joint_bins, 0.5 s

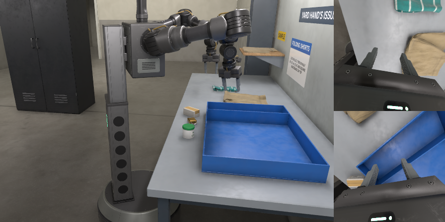R joints 111 45 -113 127 -68 -6 -50, 477 -269 989, 23 8 -97, 64 -76 9, 62. L joints 109 20 -115 97 -70 12 40, 554 168 991, 6 1 -100, 80 -60 4, 62. Torso joints 750. Base. Camera -229 -1519 1359, 25 91 -34, 96 -27 0

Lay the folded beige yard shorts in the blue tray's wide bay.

111 74 134 87 129 133 112 144 116 111 125 94 133 123 128 143 128 128 128 128
